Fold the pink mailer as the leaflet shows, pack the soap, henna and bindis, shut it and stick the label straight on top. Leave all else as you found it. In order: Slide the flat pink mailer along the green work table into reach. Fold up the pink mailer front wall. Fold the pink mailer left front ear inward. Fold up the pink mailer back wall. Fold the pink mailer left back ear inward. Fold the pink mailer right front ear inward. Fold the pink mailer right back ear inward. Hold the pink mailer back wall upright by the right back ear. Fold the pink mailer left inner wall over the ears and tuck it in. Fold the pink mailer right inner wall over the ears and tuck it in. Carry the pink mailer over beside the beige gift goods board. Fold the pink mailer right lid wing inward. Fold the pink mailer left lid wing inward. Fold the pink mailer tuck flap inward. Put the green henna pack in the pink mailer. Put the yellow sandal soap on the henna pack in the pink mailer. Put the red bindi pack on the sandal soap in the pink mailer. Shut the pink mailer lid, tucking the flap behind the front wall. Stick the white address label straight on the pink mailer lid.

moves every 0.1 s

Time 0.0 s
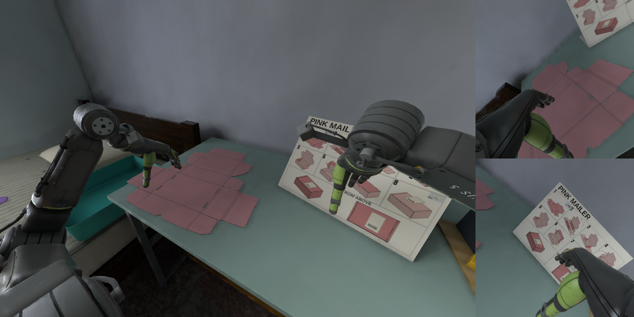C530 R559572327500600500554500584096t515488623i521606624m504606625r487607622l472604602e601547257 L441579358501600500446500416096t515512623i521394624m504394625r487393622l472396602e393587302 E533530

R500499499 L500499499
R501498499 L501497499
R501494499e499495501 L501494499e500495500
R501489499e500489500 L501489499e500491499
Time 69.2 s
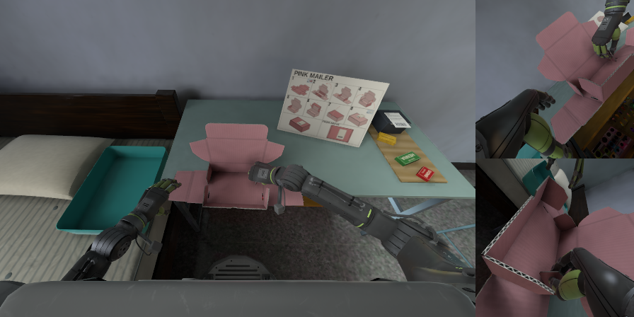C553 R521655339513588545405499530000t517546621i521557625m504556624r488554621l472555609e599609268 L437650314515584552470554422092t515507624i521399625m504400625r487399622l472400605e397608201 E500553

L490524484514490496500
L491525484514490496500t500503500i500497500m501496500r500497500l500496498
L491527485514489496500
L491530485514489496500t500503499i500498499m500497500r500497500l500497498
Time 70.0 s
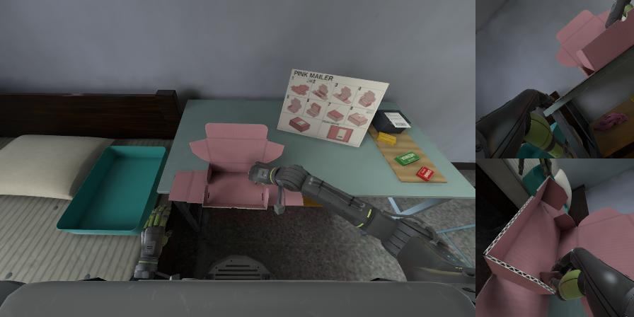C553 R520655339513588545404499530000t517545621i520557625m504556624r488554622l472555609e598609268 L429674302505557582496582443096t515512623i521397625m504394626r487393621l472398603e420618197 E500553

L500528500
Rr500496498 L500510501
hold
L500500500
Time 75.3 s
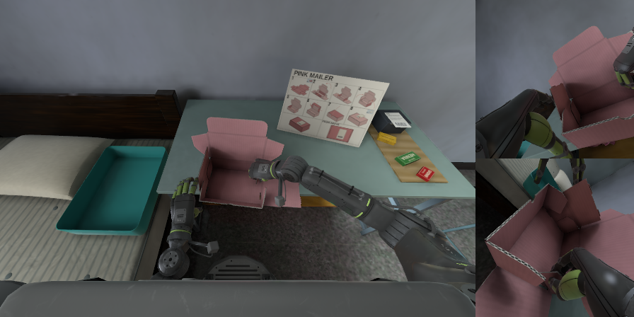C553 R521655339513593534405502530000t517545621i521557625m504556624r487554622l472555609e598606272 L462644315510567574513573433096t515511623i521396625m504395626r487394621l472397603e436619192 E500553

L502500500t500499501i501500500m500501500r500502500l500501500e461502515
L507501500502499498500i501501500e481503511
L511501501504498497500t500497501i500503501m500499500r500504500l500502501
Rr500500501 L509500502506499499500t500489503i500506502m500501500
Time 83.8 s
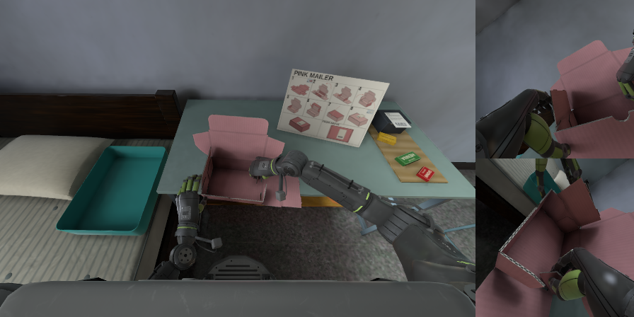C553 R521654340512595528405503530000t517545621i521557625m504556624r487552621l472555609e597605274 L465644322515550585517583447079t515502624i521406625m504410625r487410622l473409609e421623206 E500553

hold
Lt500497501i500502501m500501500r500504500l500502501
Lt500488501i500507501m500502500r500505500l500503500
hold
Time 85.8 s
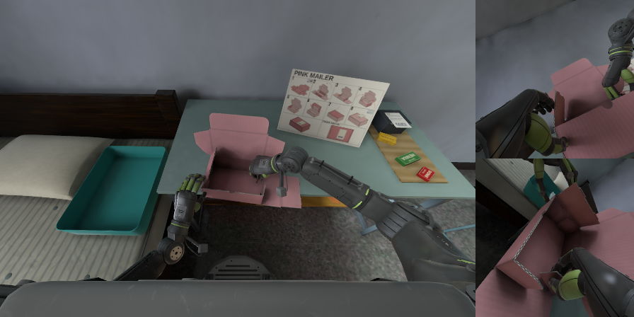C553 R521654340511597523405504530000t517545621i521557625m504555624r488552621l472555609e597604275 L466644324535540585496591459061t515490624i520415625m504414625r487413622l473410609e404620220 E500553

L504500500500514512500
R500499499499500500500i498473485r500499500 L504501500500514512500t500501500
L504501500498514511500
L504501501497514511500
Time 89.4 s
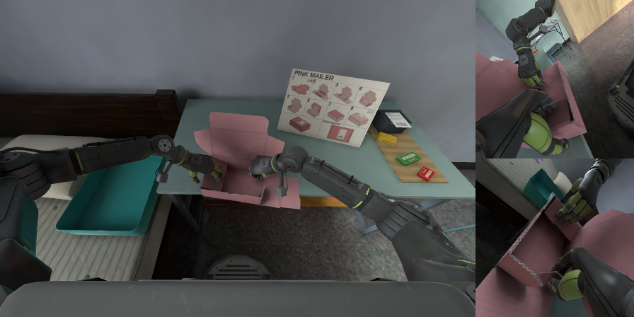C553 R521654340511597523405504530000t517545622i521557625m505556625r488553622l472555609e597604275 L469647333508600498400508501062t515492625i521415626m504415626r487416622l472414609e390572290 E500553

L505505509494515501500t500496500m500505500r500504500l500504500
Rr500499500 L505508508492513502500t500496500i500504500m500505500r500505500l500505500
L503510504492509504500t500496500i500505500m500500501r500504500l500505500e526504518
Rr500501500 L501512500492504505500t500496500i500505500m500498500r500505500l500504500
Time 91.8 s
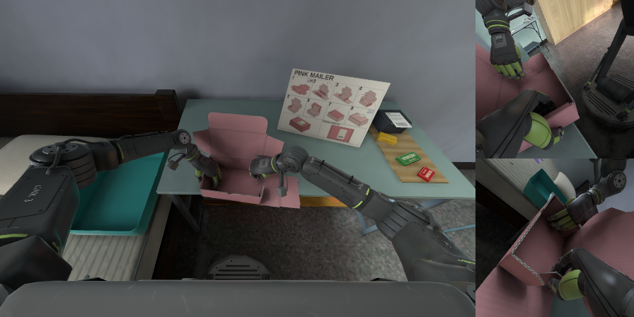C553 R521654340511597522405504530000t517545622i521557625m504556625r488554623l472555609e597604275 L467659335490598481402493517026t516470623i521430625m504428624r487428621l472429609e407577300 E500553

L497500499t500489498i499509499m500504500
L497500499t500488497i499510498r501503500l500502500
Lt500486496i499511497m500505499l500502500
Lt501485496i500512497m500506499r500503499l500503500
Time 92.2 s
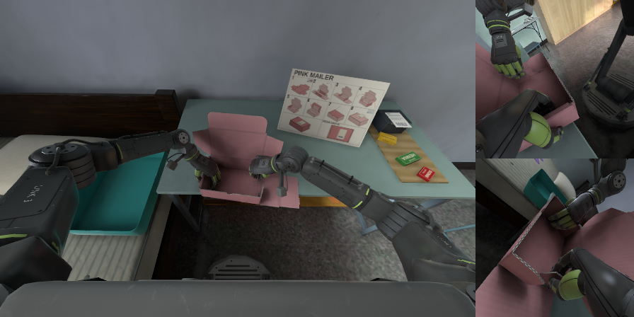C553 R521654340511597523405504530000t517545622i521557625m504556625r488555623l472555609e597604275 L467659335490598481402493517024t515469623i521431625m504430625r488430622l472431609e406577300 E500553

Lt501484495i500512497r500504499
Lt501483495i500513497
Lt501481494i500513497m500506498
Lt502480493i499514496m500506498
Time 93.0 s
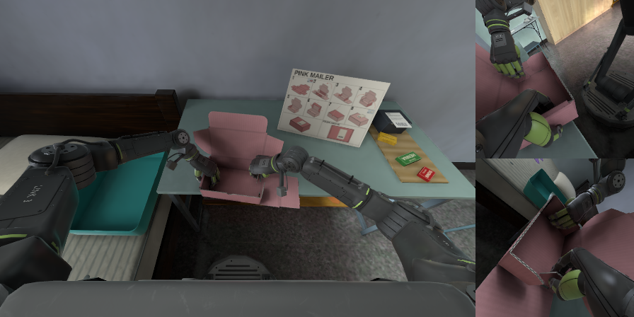C553 R521653340511597523405504530000t517545622i521557625m504556625r488555623l472555609e597604275 L466659335490598481402493517016t515465623i520435625m504434624r488434620l473434609e406577300 E500553

hold
Lt502476491i500516495m501507498
Lt502477491i499516495r500502500l500501500
Lt502477490i499516494m500507497l500502500
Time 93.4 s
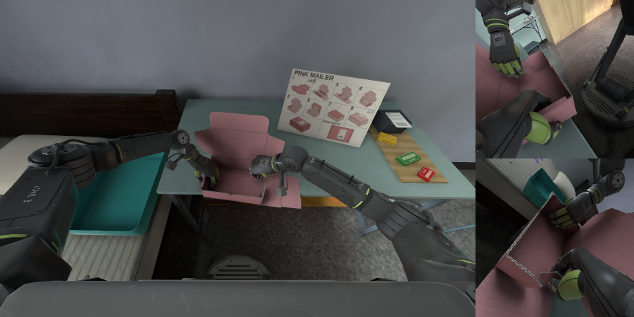C553 R521653340511597522405504530000t517545622i521557625m504556624r488554623l472555609e597604275 L466659335489598481402493517005t516459621i521440624m505439623r488436620l473436609e406577299 E500553

Rm500498499r500497498 Lt502479490i499516494m500507498r500502500l500503500
Lt502478490r500502500
L502499499499500500500t502477489i499517494r500502500
Rm500497499r500497498 L501499500495500497500t501480491i499515494l500501500
L500500501490500493500t501484494i499513496m500504499
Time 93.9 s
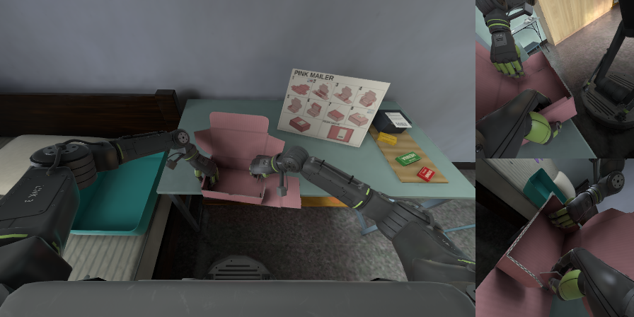C553 R521654340511597522405504530000t517545622i521557625m504556625r487553622l472555609e597604275 L466659335491597478402495517004t516459622i521440624m505440623r488438620l472439609e407578300 E500553

L500500502486500491500t501487495i500511496
L500501502485500491500t500489496i500510496m500503499
L501500501487501492500t500491497i500510496
L500501501489500495500t499489496i500507497m500501499
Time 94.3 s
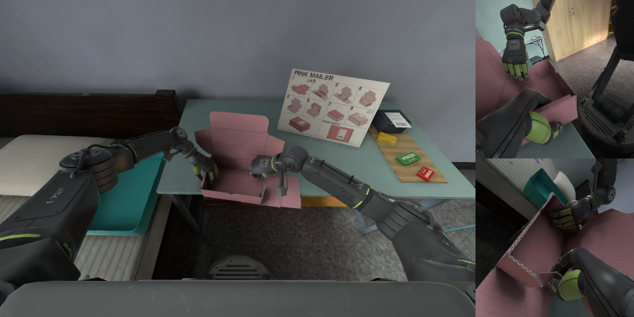C553 R521653340511597523405504530000t517545622i521557625m504556625r487553621l472555609e596604276 L466658336502592461402510518005t516462623i521442624m505442623r488439620l473439609e416585302 E500553

L499502500492499498500i500505498m500499500
Li500503499
L499504499495498500500t501486495
Li499504499
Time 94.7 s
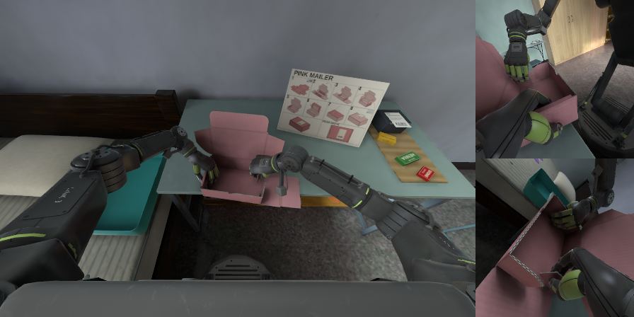C553 R521653341511597523405504530000t517545622i521557625m504556625r487553621l472555609e596604276 L466658336504591458403513519007t516463624i521442624m505441623r488439620l473439609e419586303 E500553

L499504499495498500500
hold
Rm500496498r501498500
Lt500487496m500499501
L499505498t500489496i500503499
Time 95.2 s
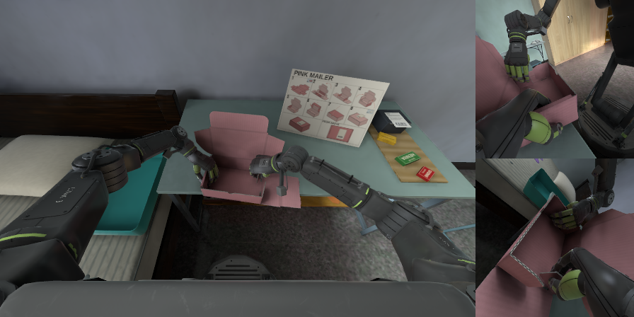C553 R521653341511597523405504530000t517545622i521557625m504556625r488553622l472555609e596604276 L466658336504591458403513519007t516463624i520442624m505440624r488439620l473439609e419586303 E500553

L499507498r500499501
L499508498i500502499
Lt500490496
L498508498r500501500
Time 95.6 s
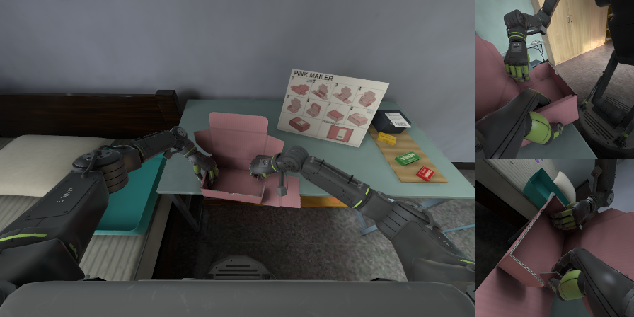C553 R521654341511597523405504530000t517545622i521557625m504556625r488553622l472555609e596604276 L466658337504591459403513519008t517464623i520442624m505440624r488438621l473439609e419586303 E500553

Rr500499500
L498508498t499490497i500501500m500499500
Lr500501500
L498508497
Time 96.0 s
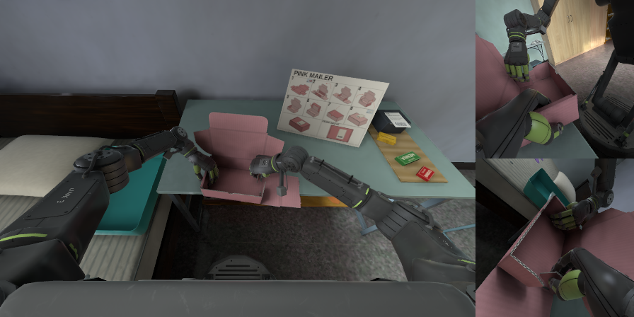C553 R521654341511597523405504530000t516545622i521557625m504556625r488554623l472555609e596604276 L466659337505591460403513520008t518464624i521442624m504439624r488439621l472439609e420586303 E500553

Rr499500500
Lr500501500
hold
Lt499489496i500502499
L497506495496496500500t500482493i500506498m500502499r500502499
Rt500528484r501501500 L496504492499494499500t500481493m500503499
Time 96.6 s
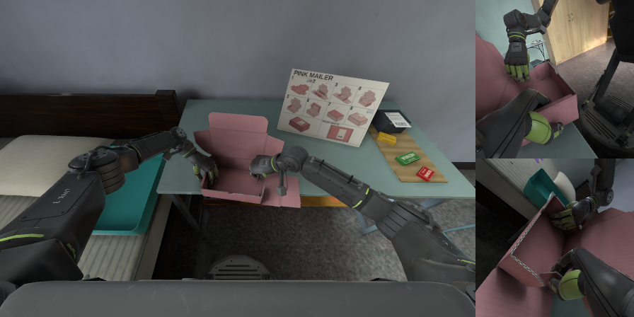C553 R521654341511597523405504530000t516545622i521557625m504556625r487554623l472555609e596604276 L466659337505592461403513519007t518463623i521443624m504439624r488440621l472439609e417586302 E500553

L496503492499494499500i500507497m500503499l500501500
Rr501499499
Rr501496499
Li499509497
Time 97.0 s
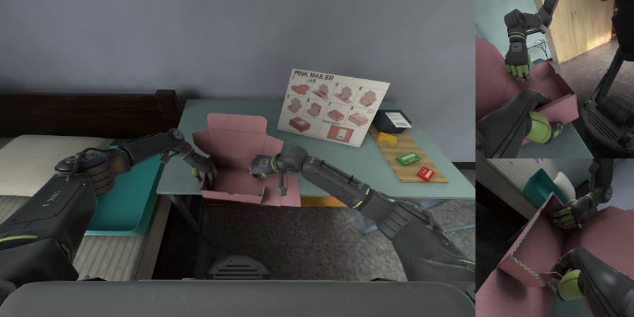C553 R521653340511597523405504530000t516545622i521557625m504556625r488555623l472555609e596604275 L465659335507593463402513515005t518462623i521442624m504442623r488442620l472440609e412585299 E500553

hold
Rt500524487i499477488m500496498r500498499 Lt500481492m500502500
Rt499511495i499490496m500498499r500499500 Lt502469484i500515493m500505498r500502500
Rt500499500i500501500m500501500r500501500l500501500 Lt503467482i500517493m500506498
Rt500497500i501503500m500503500r500503500l500503500 Lt503466481i499518492m500506497r500502500l501501500
Rt500496500i501504500m500505500r500505500l500505500 Li499518492r500503499
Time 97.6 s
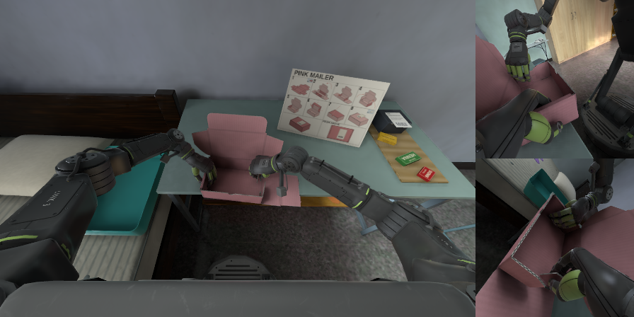C553 R521654340511597522405504530001t515542622i520559625m504558625r488556623l472556609e596604275 L466659335507592462402513515003t517460623i520442624m504442623r488443621l472441609e413585300 E500553

Rt500490501i501507500m500507500r501508499l500507500 Lt503467482
Rt500489502i500505500r500508499l500507500 Li501520491m500507497
Rr500505499l500507500 L499502496
R500498499t500493501i500503500m500504500r499505499l500508500
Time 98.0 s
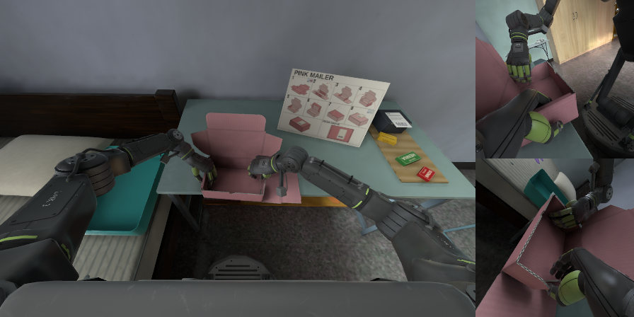C553 R521654340511597522405504530018t515531624i521564625m504564625r488565622l472564609e596604275 L466659335508592463402514514003t518460623i523442624m504443623r487443620l472442609e412585299 E500553

R502487495501500500500
R505473490502502501500t500495501i500504501m500504501r500504500l500505500
R507463484504506504500t500495501i500504501m500503501r500504500l500503500 L499502496497500500500
R509462479506509507500t500496500i500504500m500503500l500503500
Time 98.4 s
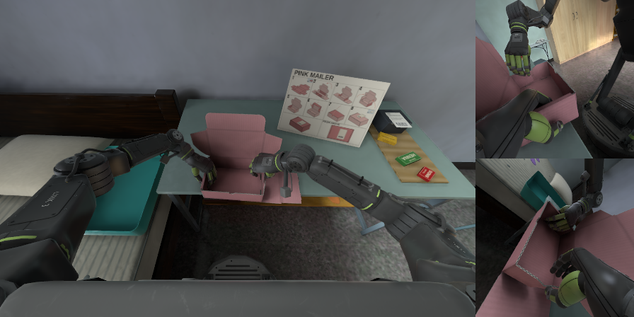C553 R523644336510596525406501533028t515525625i521569626m504569626r488569622l473571609e601602272 L466659335508592462402514514003t518460623i523442624m504443623r487443620l473441609e412586299 E500553

R513470478508510510500t500496500i500504500m500504500r500504500l500504500
R516481481508509512500t500498500i500502500m500502500r500502500l500502500
R518490483508507514500t500496500i500504500m500504500r500504500l500504500
R519496485508506515500i500502500 Lt501472486i497518492m501506497
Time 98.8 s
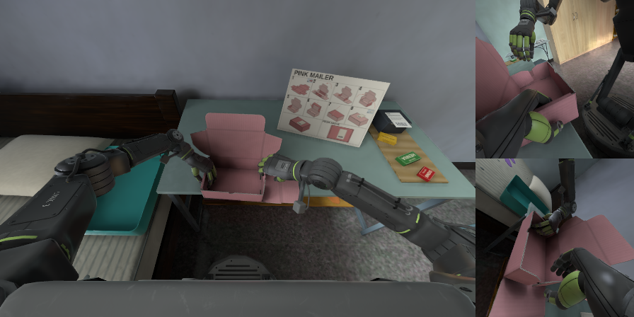C553 R528635329499594534412483544035t515522624i521572626m503572625r487573622l473574609e613599257 L466659335508592462402514514003t518460623i523442624m504443623r487443620l473441609e412586299 E500553

R519500486508505516500t500495500i500504500m501505500r500504500l500505500 Lt500488495i498507497m500502499r500501500
R519502486508505516500t500497500m501502500l500502500 Lt500501500i500499500m500499500r500499500l500499500
R520503487508504516500t500495500i500505500m500504500r500504500l500504500 L500502496500499506500t500502500i500498500m500498500r500497500l500498500
R520505487508504516500t500497500i500503500m500502500l500502500 L501502496504499513500t500500499i501499500m500499500r500499500l500499500
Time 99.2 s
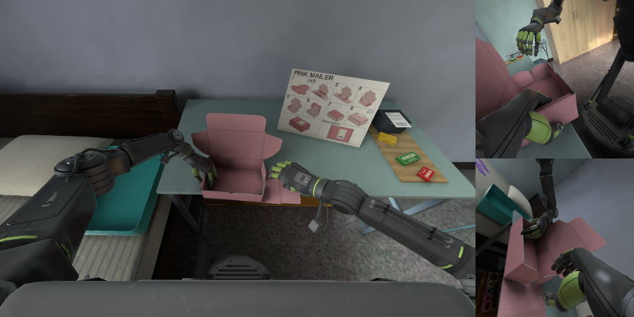C553 R537635323478586547424455546045t515517624i521577626m504577625r487577622l473579609e621593240 L466659335505593463402511514007t518463623i523440625m504441623r487442620l472441609e411585299 E500553

R518507487508505515500t500495500i500504500m500505500r500505500l500505500 L501502496506499516500t500501500i500498500m500498500r500498500l500497500
R517509486508506514500t500497500m500503500r500503500l500503500 L502500497507498516500t500503500i500497500m500497500r500496500l500496500
R516511485508509514500t500495500i500504500m500505500r500504500l500504500 L502500497507498515500e498482506
R515513485507511513500t500497500m500502500 L502499499506499512500t500507500i500498500m500496500r500493501l500494500
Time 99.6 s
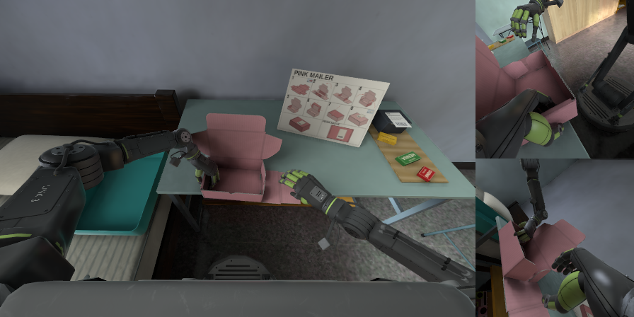C553 R543638319467575558438437546053t515513624i521581626m504581625r487582622l473584609e620594223 L466659334487595472401490512012t518465623i524438624m504439623r488440620l472437609e409578301 E500553

R513516484507512511500t500496500i500504500m500504500r500504500l500503500 L502499500504499507500t499507501i499497501m500496501r500491502l500493500
R511517484506514510500i500503500 L503499501t498507501i498495501m500495502r500489502l500493500
R509518484505515508500t500496500i500504500m500504500r500503500l500503500 L503499502t498506501i498494501m500494502r500487502l500494500
R507518484504516507500i500503500m500503500r500503500l500503499 L503499502500501500500r499487502l500497500
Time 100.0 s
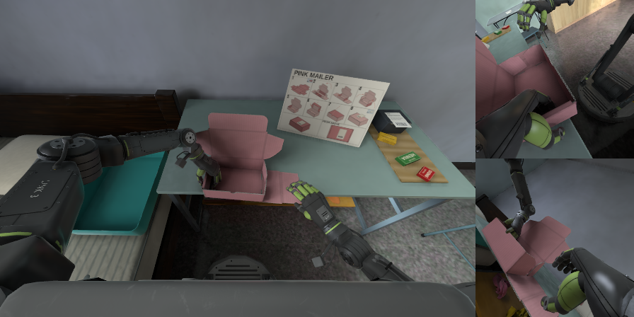C553 R550646312468562572461422550062t515508624i521586626m504586625r487586622l472588609e608603207 L467659335478595476402480510026t516473624i522432625m504433625r488433620l472429609e410576303 E500553

R505519485503517506500t500497500i500503500m500503500r500503500 L504500502t499506500i499495500m500492501r499485501l500495500
R503520485502518504500t500497500i500503500m500503500r500503500l500503499 L504500502t499503500i500498500m500494500r499488501l500498500
R502521486501518503500l500501500 L504500502t499507500i500494500m500490500r499484501l500495500
R501521486501518503500t500497500i500502500m500502500r500502500l500501500 L504501502t499503500i500497500m500493500r499488501l500498500
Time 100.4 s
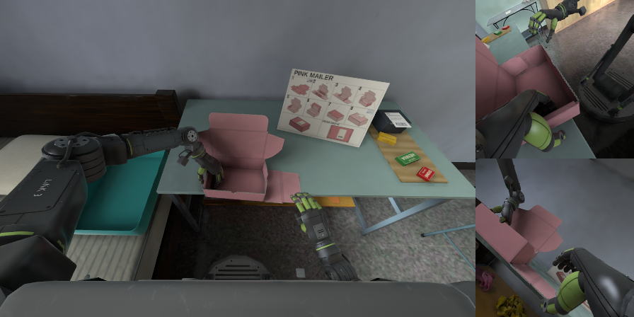C553 R552653307482557580479418554069t515505624i521589626m504589625r487589622l472592608e589611193 L468658337478595477403480510036t516478624i521428626m504427625r488425621l472425609e412576304 E500553

R501523486501518503500l500501500 L505501502t500507500i500493500m500490500r499484501l500494500
R501526486500518503500t500498500i500502500m500502500r500502500l500502499 L505501502t500503500i500497500r499487501l500497500
R502531487500517503500 L504501502t500507500i500493500m501490500r499484500l500494500
R502537488501516503500 L504502502t500504500i500496500m500495500r499488500
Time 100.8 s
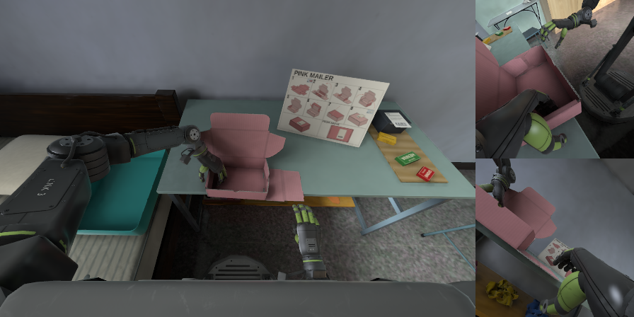C553 R554666300503556583500417556073t515503624i521591626m504591625r487592622l473591609e569616188 L470658338479595477402480510052t515485624i521421626m504415625r488414621l472419610e414576305 E500553

R501543492501511502500 L504502502t500507500i500494500m500498500r499486499l501496500
R500545495 L504502502r499490500l501496500
R501532498 L505502502t500506500i500494500m500498500r498489500
R501513499499500500500 L505502501m500499500
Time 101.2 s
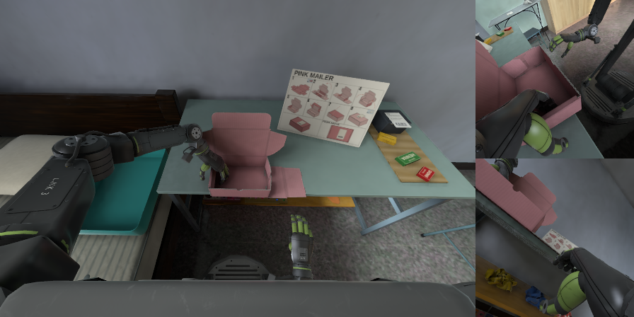C553 R554682298510555583507417555074t515502624i521591626m504592625r487592622l473590609e563622196 L472657340479595477402481510062t515491624i521416626m504413625r488407620l473413610e416576305 E500553

L503502500t500503500r498494500l500497499
Lr498496500
Lr498498501
R500500500 Lr498499501
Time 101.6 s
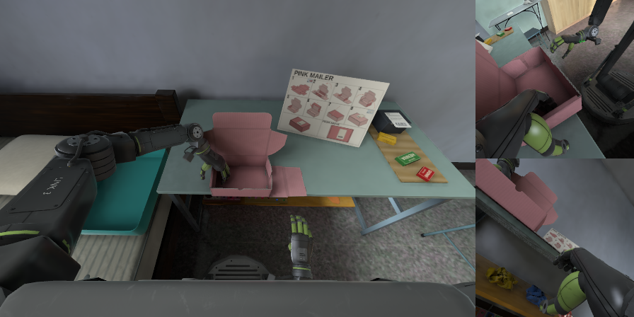C553 R554683298511556582507417555074t515502624i521591626m504592625r487592622l473590609e562622196 L473657340479595477402481511068t515495624i521412626m504412625r488405621l473410609e416576306 E500553

Lr498500501
Lr498501501l500501500
R500499500 L499504498r498502501
L499506499r498503501l500501501
L498508499r498503501
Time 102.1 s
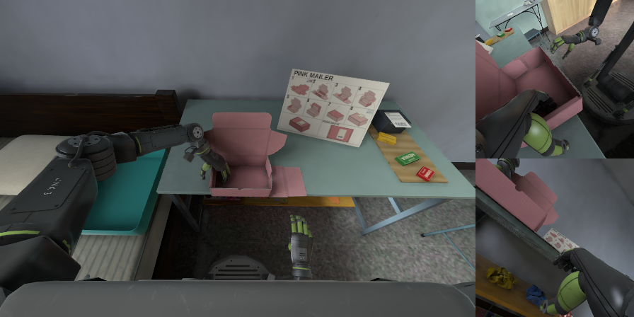C553 R554683298510556582507417555074t515502624i521591626m504592625r487592622l473590609e562622196 L473657340480595477402482511068t515495624i521412626m504412625r488408621l472410609e416577306 E500553

Lr497503501
Lr497503501l500499500
Lr497503501
Lr497504501
L496507499
Lr497504501
L496507496r497504501
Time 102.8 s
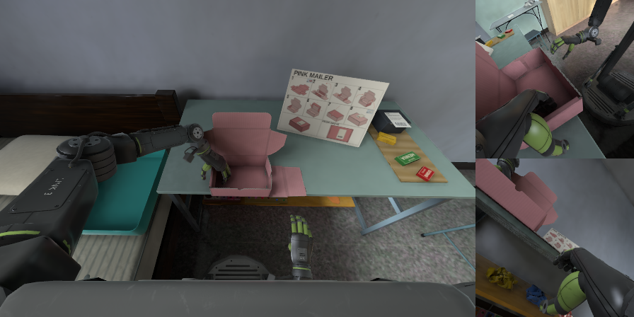C553 R554683298510556582507417555074t515502624i521591626m504592625r487592622l473590609e562622196 L474658340480596478402483511068t515495624i521412626m504412625r488409621l472410609e416577306 E500553

L496507491r497505501
L495507488r498505502
L495507486498501503500
L495507485
